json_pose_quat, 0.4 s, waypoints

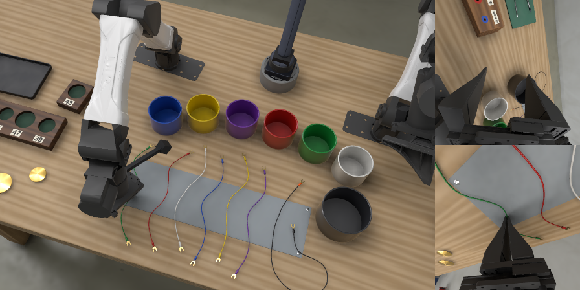R 453 -203 15, 13 -4 -99, 28 96 -1, 2. L 227 376 158, 50 23 -83, 82 -42 38, 75. Camera 720 92 891, -46 -16 -87, -37 93 2
{"right": {"position": [0.453, -0.203, 0.015], "rotation": [0.069, 0.141, 0.988, -0.013], "gripper": 0.002}, "left": {"position": [0.227, 0.376, 0.158], "rotation": [0.049, 0.793, 0.536, 0.285], "gripper": 0.075}}

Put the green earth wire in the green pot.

{"right": {"position": [0.449, -0.201, 0.055], "rotation": [0.106, 0.140, 0.984, -0.019], "gripper": 0.001}}
